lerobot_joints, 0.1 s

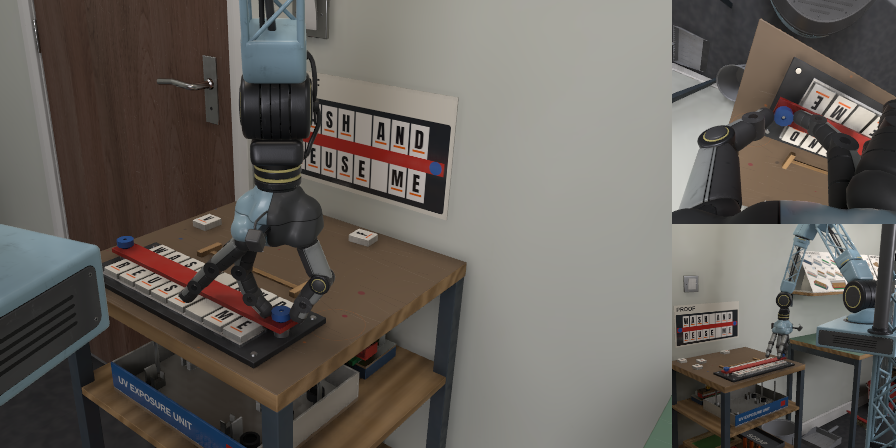R joints 30 36 16 134 -43 15 -71, 498 -119 58, 0 -1 -100, -11 99 -1, 25, tips 0 -26 176, 30 124 157, 0 23 178, -30 125 157. Torso joints 552. Base. Camera -215 -483 524, 85 34 -40, 38 -92 2
{"j1.pos": 29.5, "j2.pos": 36.0, "j3.pos": 16.5, "j4.pos": 133.9, "j5.pos": -42.8, "j6.pos": 14.9, "j7.pos": -70.5, "grip.pos": 17, "thumb_x.pos": 0.0, "thumb_y.pos": -25.8, "thumb_z.pos": 176.0, "index_x.pos": 30.3, "index_y.pos": 124.4, "index_z.pos": 157.1, "middle_x.pos": 0.0, "middle_y.pos": 22.8, "middle_z.pos": 178.4, "ring_x.pos": -30.3, "ring_y.pos": 124.5, "ring_z.pos": 156.9, "t1.pos": 552.2, "forward.pos": 0.0, "left.pos": 0.0, "turn_left.pos": 0.0}

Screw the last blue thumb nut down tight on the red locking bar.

{"j1.pos": 26.7, "j2.pos": 35.6, "j3.pos": 13.2, "j4.pos": 133.8, "j5.pos": -36.1, "j6.pos": 13.6, "j7.pos": -60.0, "grip.pos": 0, "thumb_x.pos": 0.0, "thumb_y.pos": -10.2, "thumb_z.pos": 170.1, "index_x.pos": 30.3, "index_y.pos": 119.4, "index_z.pos": 161.6, "middle_x.pos": 0.0, "middle_y.pos": 1.9, "middle_z.pos": 168.9, "ring_x.pos": -30.3, "ring_y.pos": 119.5, "ring_z.pos": 161.4, "t1.pos": 552.3, "forward.pos": 0.0, "left.pos": 0.0, "turn_left.pos": 0.0}
